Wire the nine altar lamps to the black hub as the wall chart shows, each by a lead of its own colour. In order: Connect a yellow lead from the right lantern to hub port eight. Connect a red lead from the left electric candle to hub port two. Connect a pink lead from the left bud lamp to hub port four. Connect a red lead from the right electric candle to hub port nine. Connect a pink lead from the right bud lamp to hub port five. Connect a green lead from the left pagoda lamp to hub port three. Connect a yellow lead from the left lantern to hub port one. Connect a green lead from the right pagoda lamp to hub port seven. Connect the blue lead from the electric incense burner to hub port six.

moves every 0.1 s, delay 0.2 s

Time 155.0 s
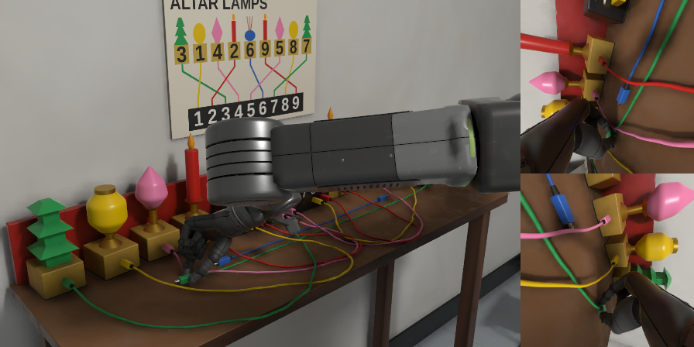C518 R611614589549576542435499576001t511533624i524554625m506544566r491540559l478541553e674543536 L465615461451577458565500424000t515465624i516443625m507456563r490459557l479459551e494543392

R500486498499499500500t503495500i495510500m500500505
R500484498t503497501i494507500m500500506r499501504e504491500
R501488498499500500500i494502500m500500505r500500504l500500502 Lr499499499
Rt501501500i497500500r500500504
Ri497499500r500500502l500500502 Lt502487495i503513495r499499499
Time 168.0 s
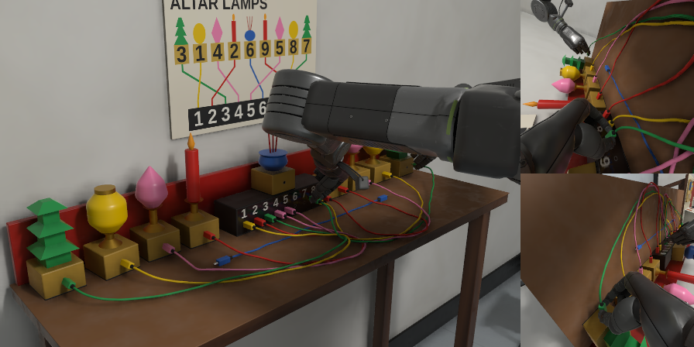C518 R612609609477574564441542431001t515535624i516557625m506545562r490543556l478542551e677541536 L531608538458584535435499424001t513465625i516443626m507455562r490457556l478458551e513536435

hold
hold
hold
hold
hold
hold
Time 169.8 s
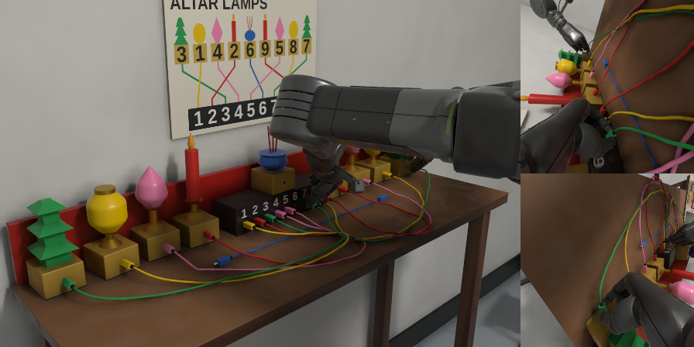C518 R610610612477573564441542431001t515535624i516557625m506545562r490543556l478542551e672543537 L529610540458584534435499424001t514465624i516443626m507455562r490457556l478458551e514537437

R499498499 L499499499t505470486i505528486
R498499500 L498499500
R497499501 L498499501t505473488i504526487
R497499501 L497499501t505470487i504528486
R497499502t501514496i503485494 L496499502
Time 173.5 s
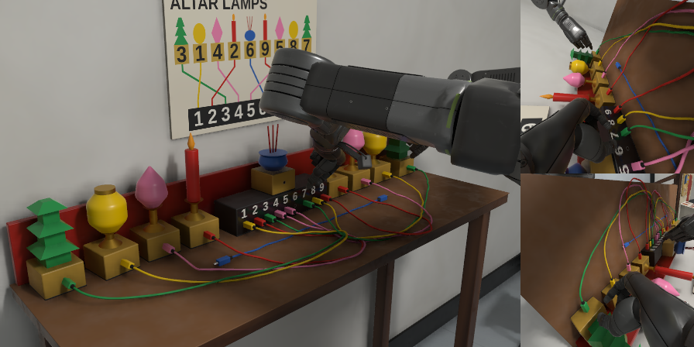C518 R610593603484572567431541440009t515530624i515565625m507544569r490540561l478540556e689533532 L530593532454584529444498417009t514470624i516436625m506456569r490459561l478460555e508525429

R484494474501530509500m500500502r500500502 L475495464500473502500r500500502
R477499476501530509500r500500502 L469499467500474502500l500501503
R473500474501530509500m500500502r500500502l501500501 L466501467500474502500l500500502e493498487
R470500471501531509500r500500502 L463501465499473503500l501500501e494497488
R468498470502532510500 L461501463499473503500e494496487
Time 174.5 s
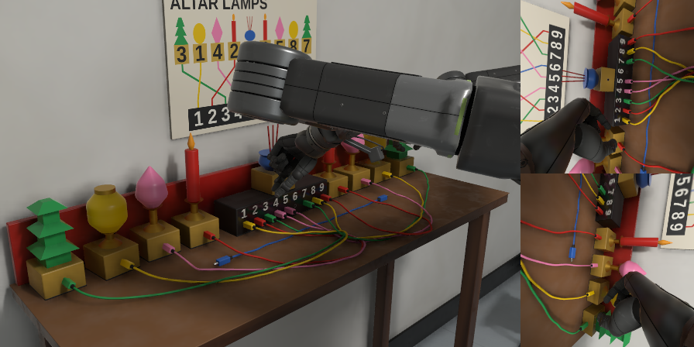C518 R592587576531571563406514531009t515530624i515564625m507544574r490540566l479540559e674534537 L503587495442579483526498403009t515470624i515436625m506457574r490459566l479461559e499524413

R470511474501528508500 L463512468500476503500
R475523480501524507500 L468524476500480502500
R482534488501518505500 L475534486500486502500
R487537494501511503500 L483538494500491501500e502521509
R493535498500506502500 L489534498500494501500
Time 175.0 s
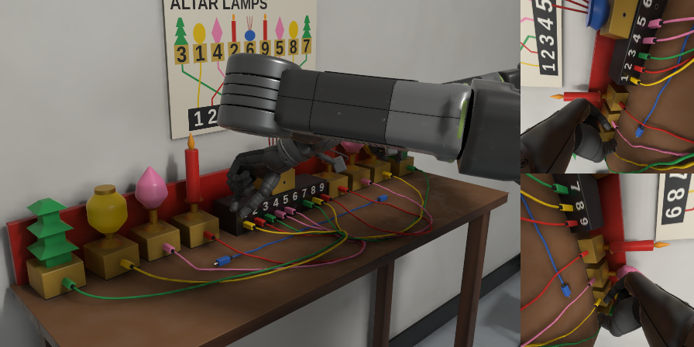C518 R578594564547576546428502569009t515530624i515564625m507544574r490540566l479540559e648542538 L485594480450577461561500421009t515470624i515436625m506457574r490459566l479461559e498529410

R496527499500504501500 L493527500
R498516499 L496515500500498500500
L499507499
R500500499501500501500 L500501499
hold
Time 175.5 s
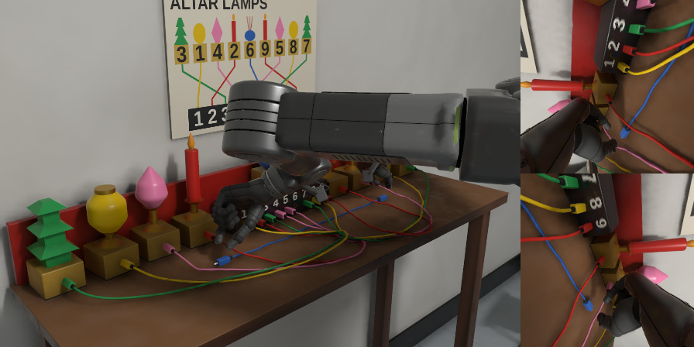C518 R574607563549576542435500576009t515530624i515564625m507544574r490540566l479540559e643549536 L480608479453577457567500426009t515470624i515436625m506457574r490459566l479461559e499536413

hold
hold
hold
R496500496
R492500492
R489501489499500500500e486500497
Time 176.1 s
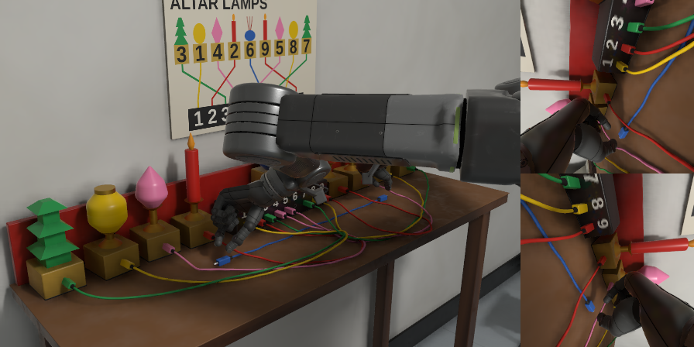C518 R574607563549576542435499576009t515530624i515564625m507544574r490540566l479540559e642549536 L480608479453577457567500426009t515470624i515436625m506457574r490459566l479461559e499536413

R489501490
R489503491
R491505491
R496508495
R502509500500500499500
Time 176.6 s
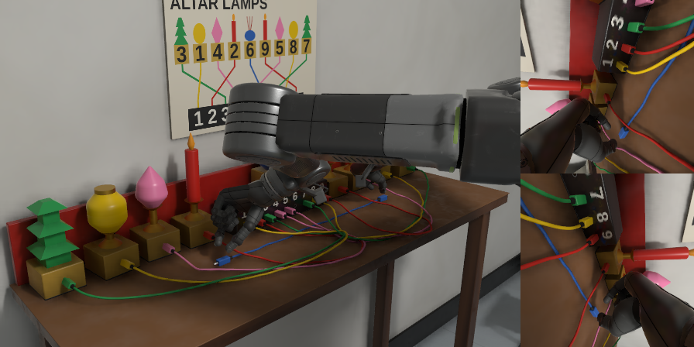C518 R569609559549577542435500576009t515530624i515564625m507544574r490540566l479540559e636550535 L480608479453577457567500426009t515470624i515436625m506457574r490459566l479461559e499536413

R507510505
R509508506 L501500500
R510508507 L501507500500500501500
R510507507 L501515501
R510505508 L500518500
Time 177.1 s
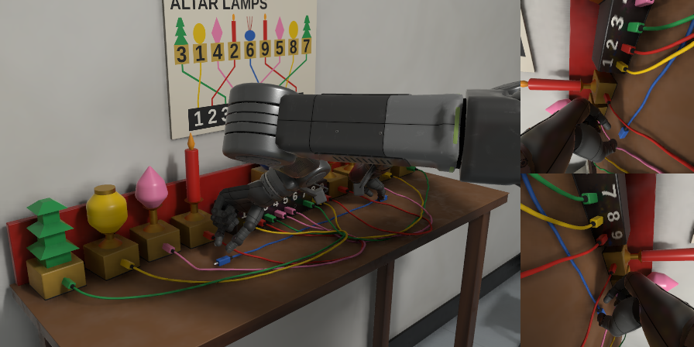C518 R571613560549576542435501576009t515530624i515564625m507544574r490540566l479540559e638552535 L480608479453577457567500426009t515470624i515436625m506457574r490459566l479461559e499536413

R509502508 L500516500500501500500
R506499505 L500509499
hold
hold
R501499499
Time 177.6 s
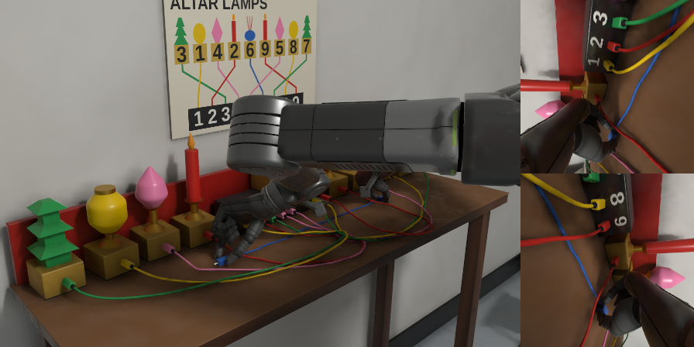C518 R574615564549576542435501576009t515530624i515564625m507544574r490540566l479540559e641552535 L480615480452576457566500425009t515470624i515436625m506457574r490459566l479461559e499540414

hold
Rt500505500i500496500 Lt500495500i500504500
L501500499
Ri500495500 Lt500495500i500505500
Rt500504500i500495500 Lt500495500i500505500
R500500499t500504500i500495500 Lt501495500i501505500
Rt500502500 Lt500499500i500503500
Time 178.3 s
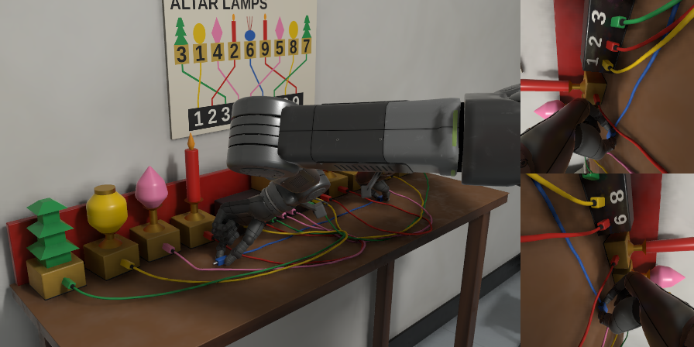C518 R575615563549576542435501576003t515534624i515560626m507544574r490540566l479540559e642552535 L480615480452577457566500425003t515465625i515439626m506457574r490459566l479461559e499540414

Rt501506498i501493497m500500499 Lt501491497i502510497m500500499
Rt502513495i503486494m500500497r500500497l500500497 Lt502484494i503518494m500500497r500500497l500500498
Rt502518493i503482492 Lt502479492i504522491
Rm500500497r500500497 Lm500500497r500500497l501500497
Rm500500497r500500497l501500498 Lm500500497r500500497
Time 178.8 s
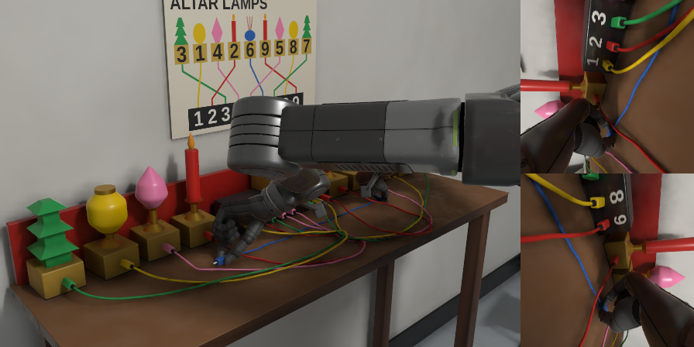C518 R574615564549576542435500576000t515536624i516558625m507544572r490540564l479540558e641552535 L480615480452576457566500425000t515463624i516441626m506457572r490459564l479461558e499540414

Rm500500497l501501498 Lm500500497l501499498
Rm500500497r500500497l501501498 Lm500500497r500500497l500500498
Rm500500497r500500497l500500498
Lm500500497r500499497l500500498
R499499498t503519493i504480492m500500497r500501497l500500498 L501499499t503477491i504523490m500500497l500499498
R492499492t503521491i504478490m500500497l500501498 L501494499t503475490i505525489m500500497r500499497l500499498
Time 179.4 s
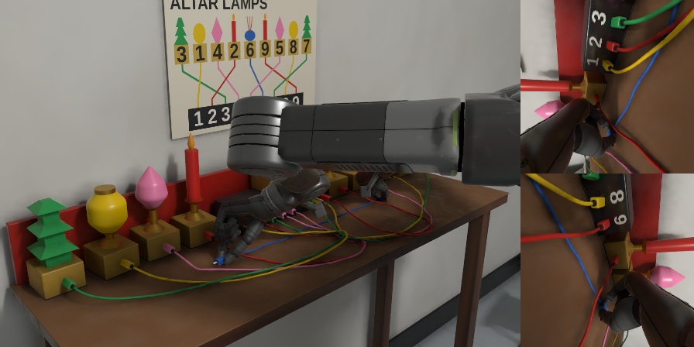C518 R574615564549576542435501576000t515537624i516558625m507544567r490540559l479540554e641552535 L480615480452576457566500425000t514463624i516442626m506456567r490460560l479461554e499540414

R483497484499500501500t503522491i504477490e483499496 L502487498i504526489m500500497l500499498e499490499
R475493475496500504500m500501498r499501499l500501499e482497496 L502477497t503479491i502523490m500499498r500499498
R474483473492500509500t505522491r499501499l500501499 L502470496t503486495i502516494l500499499
R481469476487500516500t505515495i503484494 L504467495t503488496i501513495m500499499r499499499
R493458479483500519500t504509497i501490497m500500499r500502499 L507467492
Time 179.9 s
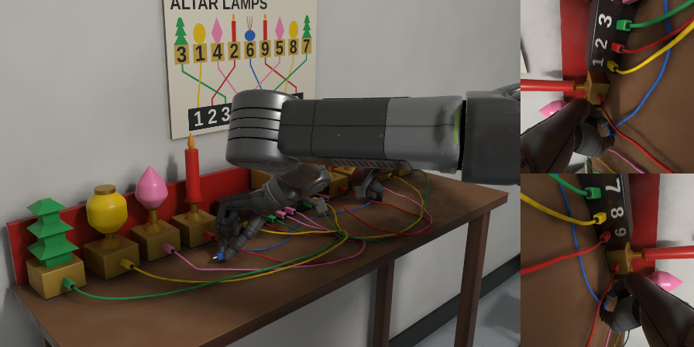C518 R568614558547579539435501576000t513537624i516557625m507545563r490541557l478541552e636552534 L480610479452576457566500425000t513462624i519442626m507456563r490458556l478459551e499536412

R509447474489499513500t502511497i502488496 L515459480
R523442464498499502500t501510497i501489496e515475507 L523451465r500499500e493471471
R533442454506498493500t500511496i502487495e503472504 L530447451500501500500t502486496i501515495e492469461
R539445448509498489500t500513495i502484494e495459503 L534449443t502484495i502517494e495471456
R542450447510498488500t501515494i503483494e489441499 L536453439499502500500t502481493i503519492e496477455
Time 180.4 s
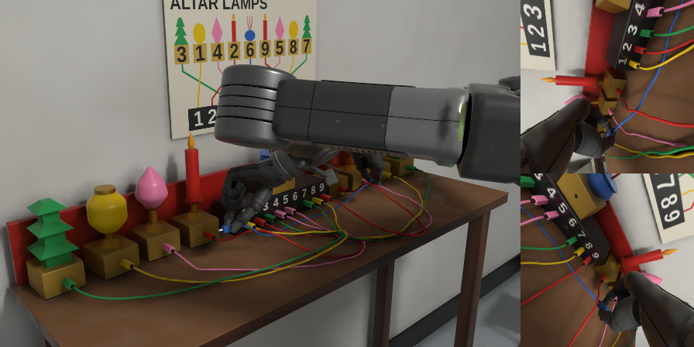C518 R568593544532591528434500575000t516537624i516558626m507545562r490543556l478542551e644543538 L487591470451577458566501425000t513463624i517441626m507455562r490457556l478458551e495524401

R541454448511497488500t501518493i503481493e484427494 L536456441499503500500t502479492i504522491e500478456
R528463455510491490500t501520492i504479491e482436490 L532465457499510500500t502477491i504525490
R509475463507482492500t501522491i505476489e483459490 L526476479499517500500t502475489i504526488
R488488475504474495500e490480494 L520489507499525500500
R474497485501469497500e499493498 L515496527499530500500
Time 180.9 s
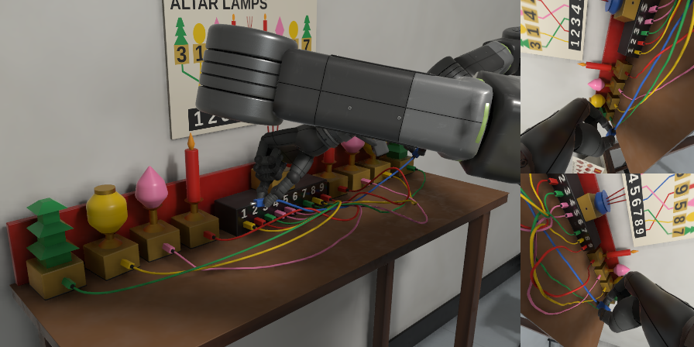C518 R584571521541579546427499568000t517537624i516558626m507545562r490543556l478542551e638517535 L502571446447577464558501419000t513462624i516442626m507455562r490457556l478458551e495515382

R467499491500467499500e506498501 L513499538499533500500
R465500494500466500500e512501503 L512500541499534500500
R465500495500465501500e517502504 L512500541500534499500
R464500496500465501500 L510501541501534499500
R463501498499465501500 L508501542501534499500
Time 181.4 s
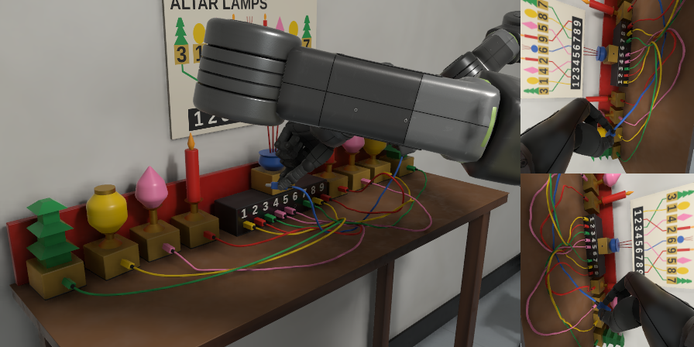C518 R570570515516576563403501524000t516537624i516558625m507545562r490543556l478542551e641515535 L508570460436576492512499401000t510462624i516442626m507455562r490457556l478458551e494516379

R462501501499465501500 L506502543501534500500
R460502505499465501500 L503502543500534500500
R458505510500465501500e509505502 L499504543500534500500e500497506
R455516518500468501500e499506501 L491511541501532499500t509476490e501495511
R454529526500471501500e489507500 L485520538501528499500
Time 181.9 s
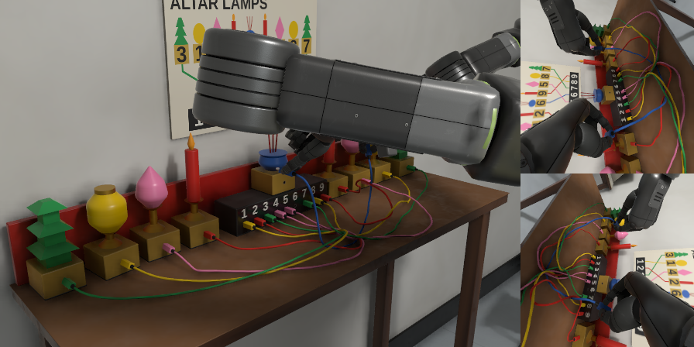C518 R551571515480577561405501468000t515537624i516558625m507545562r490543556l478542551e647518537 L512571481441577525459499409000t508461623i517443626m507455562r490457556l478458551e494517380

R460543527499479501500 L482528530501520499500
R468550526500486502500 L484531523501513500500
R477551521500492502500 L488531515501508500500
R483544517500494501500 L492526510501506500500t511479493i503522491
R488533513500496501500 L494520506501504500500t511486496i502515495
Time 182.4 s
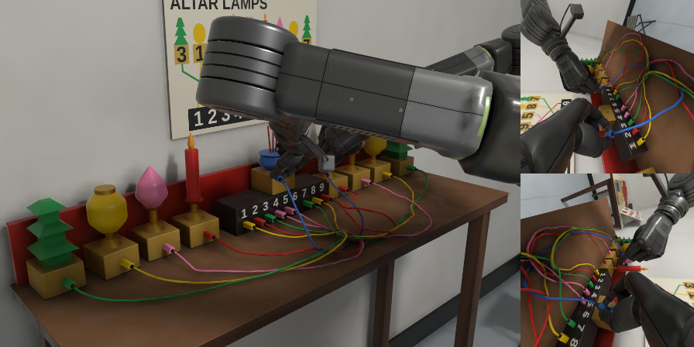C518 R531588526459577549423500436000t515537624i516558625m507545562r490543556l478542551e639525536 L506583497454577544430499429000t507461623i517443626m507455562r490457556l478458551e495517389

R491524510 L495514505t510489497i501512496
R496513506t503520493i504480492 L497509502e499509504
R499505503t502513496i502487496 Lt506488496
Rt502510497i501490496 Lt503487496
Rt504509497i498489496
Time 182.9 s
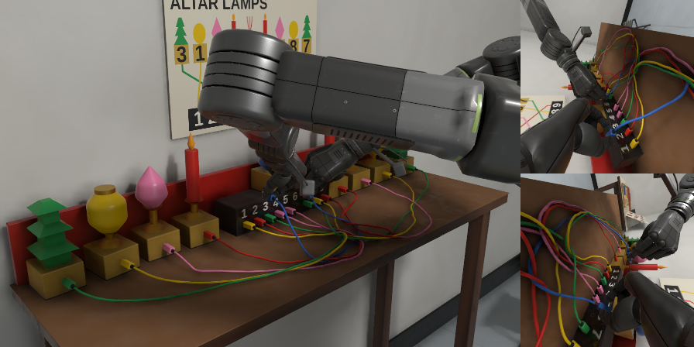C518 R526601531457577547426500433000t515537624i519558626m507545562r490543556l478542551e633529535 L503591500456577547427500432000t513463625i517442626m507455562r490457556l478458551e494521392

Ri500489496
Rt504511496
hold
hold
hold
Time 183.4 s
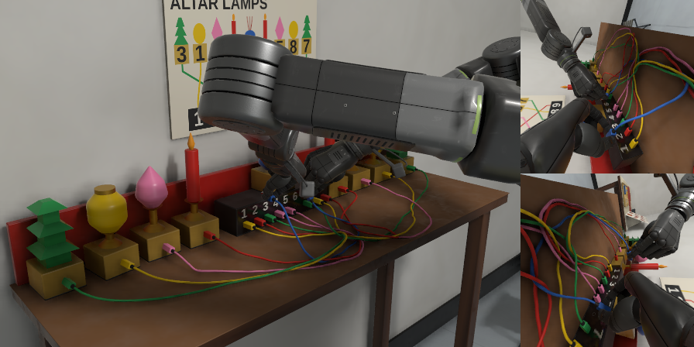C518 R526601531457577548426500433001t516536624i516558626m507545562r490543556l478542551e633529535 L503591500456577547427500432000t513463625i516442626m507455562r490457556l478458551e494521392

L502498500
R501499499500499500500 L503499500
L503499500500501500500
Lt502486495
hold
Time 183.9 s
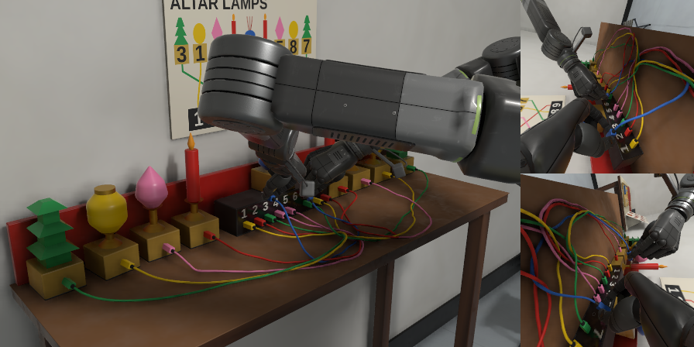C518 R526601531456577547426500432000t516536624i516558626m507545562r490543556l478542551e633529535 L503591500456577547427500432000t513463625i516442626m507455562r490457556l478458551e494521392

hold
hold
hold
hold
hold
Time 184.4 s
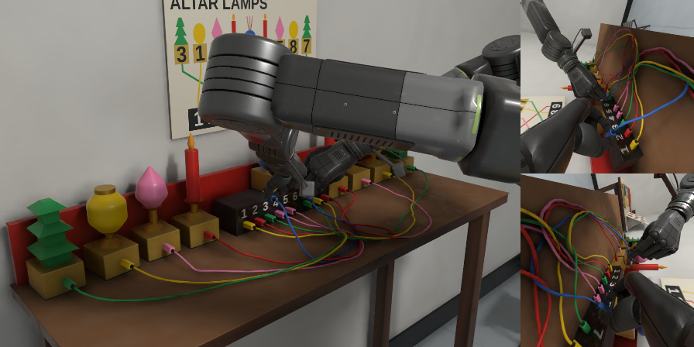C518 R526601531456577547427500432000t517536624i516558626m507545562r490543556l478542551e633529535 L503591500457577547426500433000t511463624i516442626m507455562r490457556l478458551e494520393

hold
hold
hold
hold
hold
R501505500498500498500
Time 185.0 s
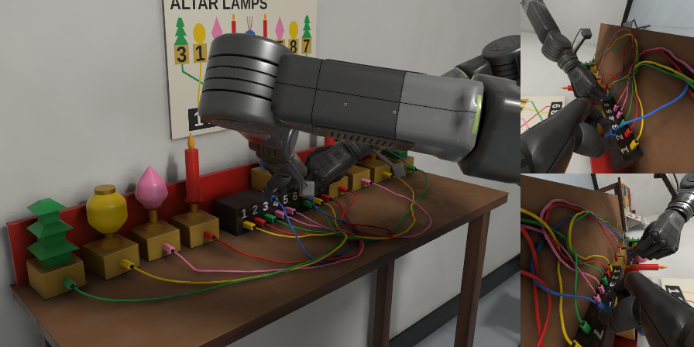C518 R526601531456577547426500432000t517536624i516558626m507545562r490543556l478542551e633529535 L503591500457577547426500433000t511463624i516442626m507455562r490457556l478458551e494520393

R501510500496499496500e487491495
R499513502495498495500e488500496
R497514503494498494500e494519499
R497517504494498495500 Lt503487496
R497517504496498496500
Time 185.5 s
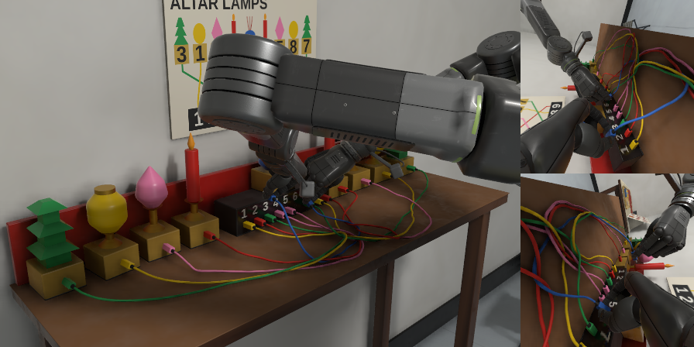C518 R525606532460582542428500431000t517536624i516558626m507545562r490543556l478542551e629529534 L503591500457577547426500433000t511463624i516442626m507455562r490457556l478458551e494521393

R497516505498499498500t501513496i502487495
R495511505t501512497i502488496
R496508505t501510497i502489496
hold
Rt501511496
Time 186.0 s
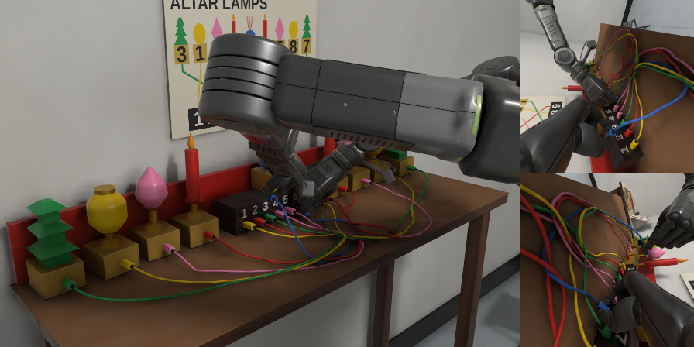C518 R523613534463585538429500430001t517536624i516558625m507545562r490543556l478542551e628540533 L503591500457577547426500433000t511463624i516442626m507455562r490457556l478458551e494521392

hold
hold
hold
R500496499
R499493500
R498493500
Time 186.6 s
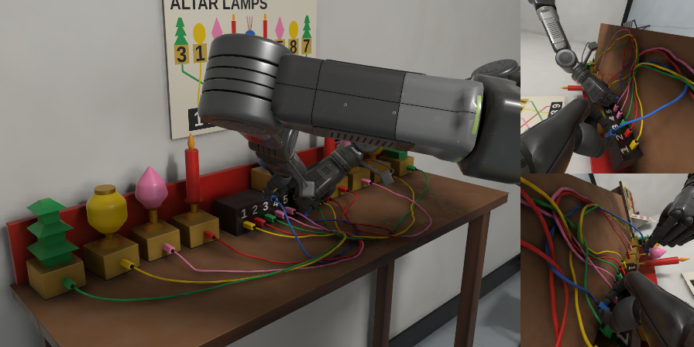C518 R523614534463585538429500430001t517536624i516558625m507545562r490543556l478542551e628541533 L503591500457577547426500433000t511463624i516442626m507455562r490457556l478458551e494521392

R498496501
R498498502
hold
R500497502
R500496501
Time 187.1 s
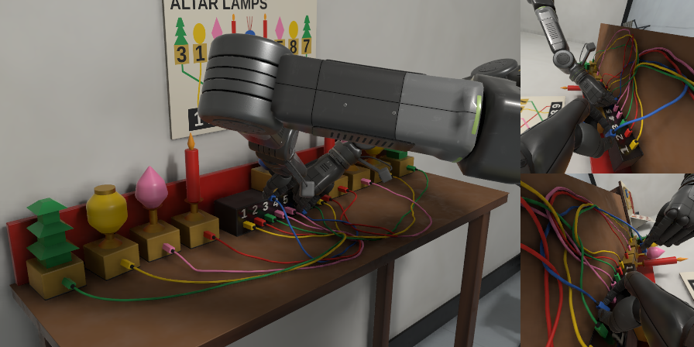C518 R522612535463585538429500430001t517536624i516558625m507545562r490543556l478542551e627541533 L503591500457577547426500433000t511463624i516442626m507455562r490457556l478458551e494521392

R500495501
R500495501t500513496i502487496
R500494501t500516494i502485494 Lt502487496
R500494502t500518493i503483493
Rt500520492i503480492
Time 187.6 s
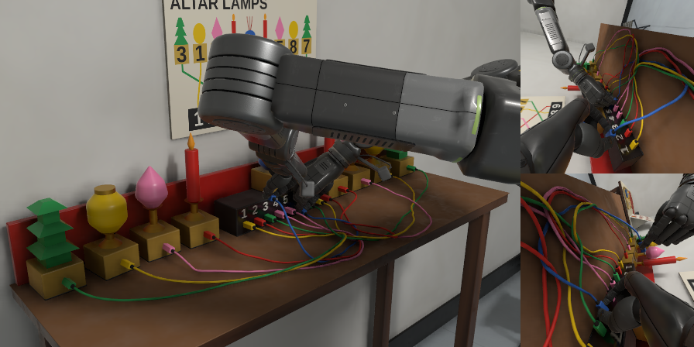C518 R522611535463585538429500430000t517536624i516558626m507545562r490543556l478542551e627540533 L503591500457577547426500433000t511463624i516442626m507455562r490457556l478458551e494521392

Rt501522491i504478491
Rt501523491i504477490
hold
hold
hold
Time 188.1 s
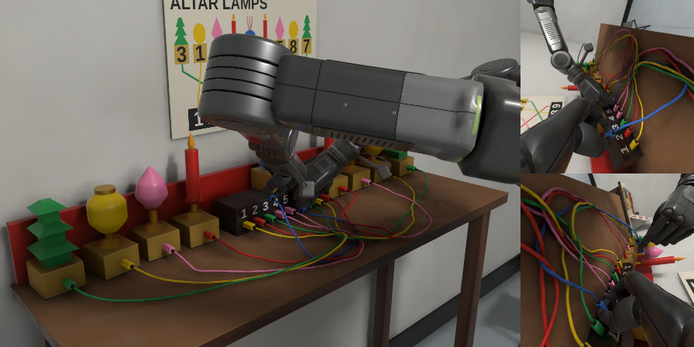C518 R522610535463585538429500430000t518537624i517558626m507545562r490543556l478542551e627540533 L503591500457577547426500433000t510463624i516442626m507455562r490457556l478458551e494521392

hold
hold
R500497500500498501500t501526488i504473487
R500497501500497501500t501527487i504472486
R500497502500497500500
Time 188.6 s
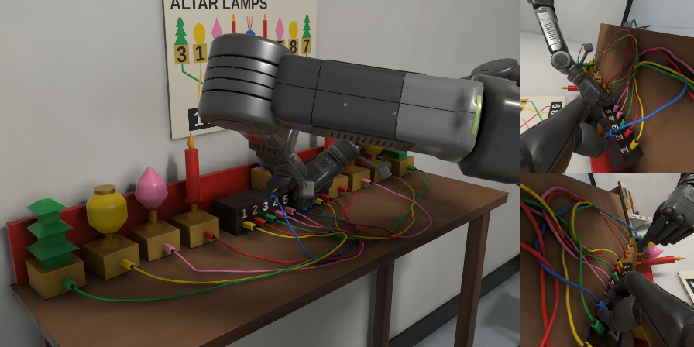C518 R522610536463585538429500430000t518537624i518558626m507545562r490543556l478542551e628541533 L503591500457577547426500433000t510463624i516442626m507455562r490457556l478458551e494521393

R499497503
R498498504
R498498505 Lt505487496
R497498506
R497498506
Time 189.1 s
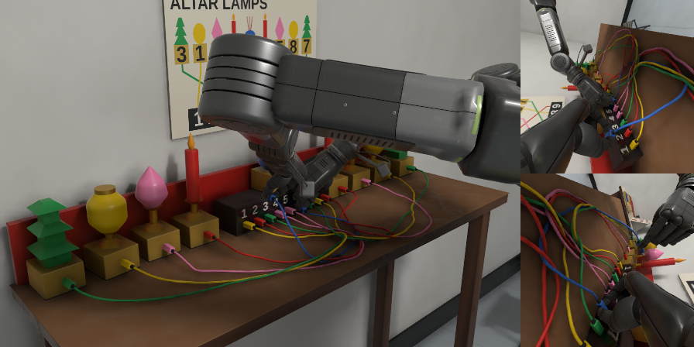C518 R521610536462585536431500427000t518538624i516558625m507545562r490543556l478542551e627543533 L503591500457577547426500433000t510463624i516442626m507455562r490457556l478458551e494521392

R496498507
R496498508t499526488
R496498508
Rt497526488
R498498507
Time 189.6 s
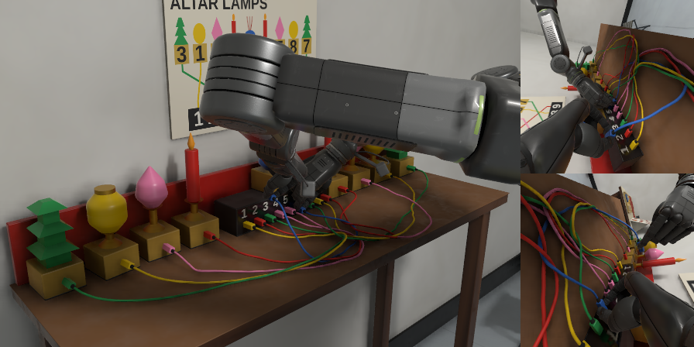C518 R521610536462586535432500427000t520538623i516558625m507545562r490543556l478542551e626544532 L504591500457577547426500432000t510463624i516442626m507455562r490457556l478458551e494521393

R499498505
R501498503
R502498501t496526488i506471485e502494501
R501498501
hold
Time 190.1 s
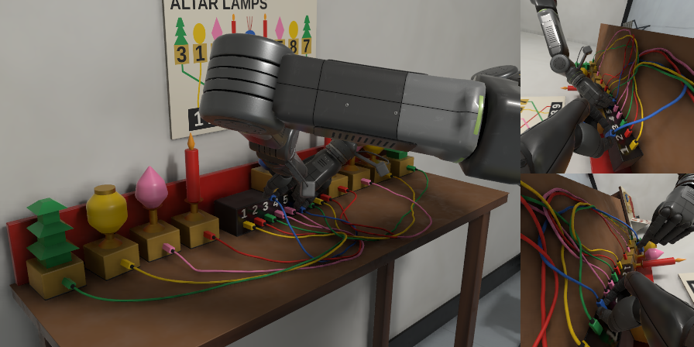C518 R521610536462585536431500427000t519538623i516558626m507545562r490543556l478542551e627543533 L503591500457577547426500433000t510463624i516442626m507455562r490457556l478458551e494521393

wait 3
Rt497526488
hold
R501498502500498501500
R502498502500493501500
R503499502500491501500
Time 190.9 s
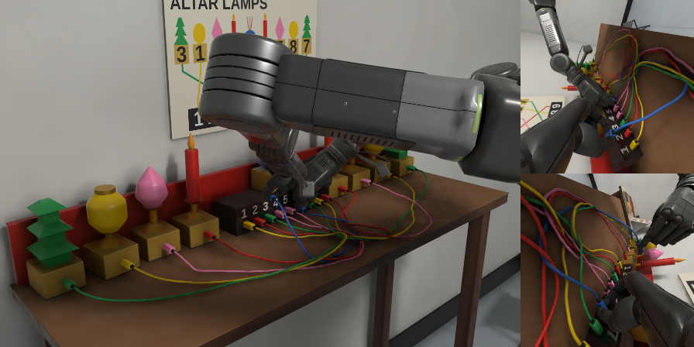C518 R521610536462585536432500427000t518538624i516558625m507545562r490543556l478542551e627542533 L503591500457577547426500433000t510463624i516442626m507455562r490457556l478458551e494520393

R502499502t496526488
R500499503
R499499503501500500500
R497499503
R496498504
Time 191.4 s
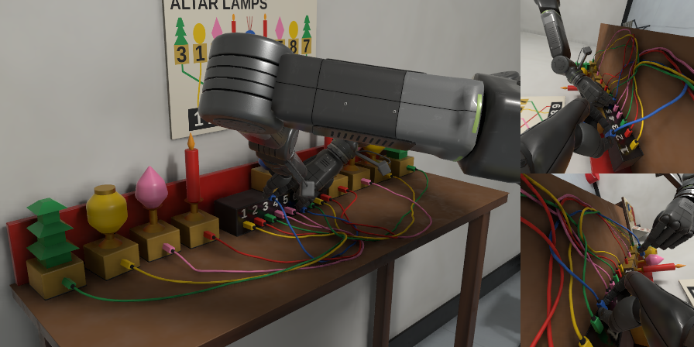C518 R522610536459585532438500422000t518538624i516558625m507545562r490543556l478542551e628546533 L503591500457577547426500433000t510463624i516442626m507455562r490457556l478458551e494520393

hold
R497497505
R497498506
R497499506
R498499506
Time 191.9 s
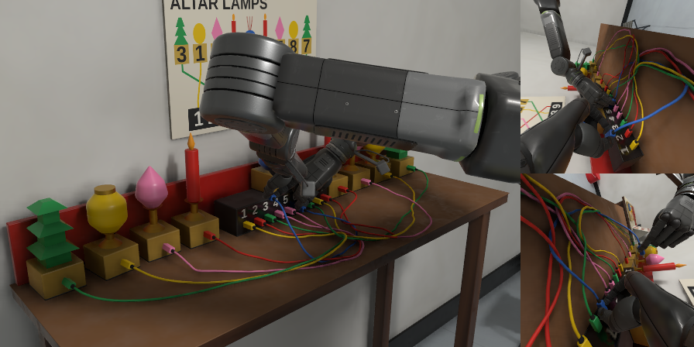C518 R521610537459585532438500421000t518538624i516558625m507545562r490543556l478542551e627546532 L503591500457577547426500432000t510463624i516442626m507455562r490457556l478458551e494520393

R497500505
Rt495525488i506470484
R497499505
R498499504
R499499503
R500499501
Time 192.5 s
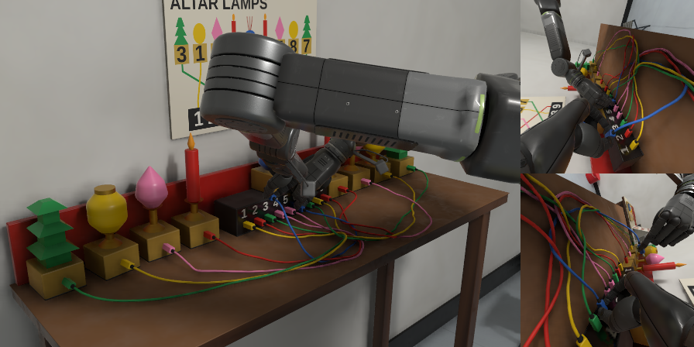C518 R521610537459585532438500421000t518538623i516558625m507545562r490543556l478542551e626547532 L504591500457577547426500433000t510463624i516442626m507455562r490457556l478458551e494520393

R502498499
R502498498
R502498498
hold
hold
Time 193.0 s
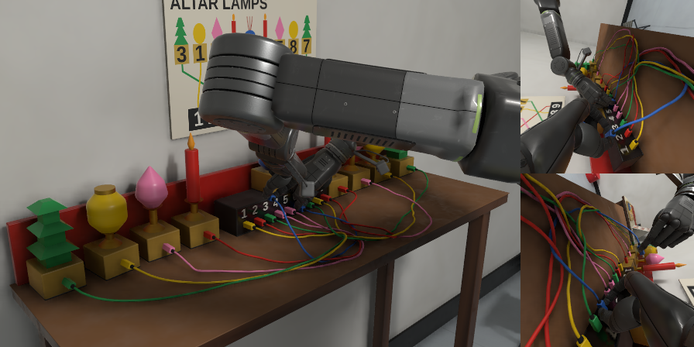C518 R521610537459585533438500422000t517537624i516558625m507545562r490543556l478542551e627546532 L503591501457577547426500433000t510463624i516442626m507455562r490457556l478458551e494520393

hold
hold
hold
hold
hold
